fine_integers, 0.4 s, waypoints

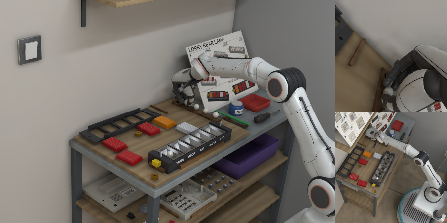R 864 -182 56, 7 -37 -93, 99 -8 11, 17, tips 22 47 176, 33 85 177, 9 86 178, -14 59 86, -30 57 78. Camera -462 1258 969, 63 -63 -45, -68 -73 7
86423,-18171,5575,20767,18716,-2866,1711,2171,4715,17610,3345,8493,17742,924,8620,17779,-1382,5852,8638,-3043,5688,7825

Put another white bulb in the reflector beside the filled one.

86459,-18093,6865,20769,18716,-2867,1386,2149,4942,17553,3346,8519,17672,917,8386,17703,-1396,5902,8621,-2945,5690,7870
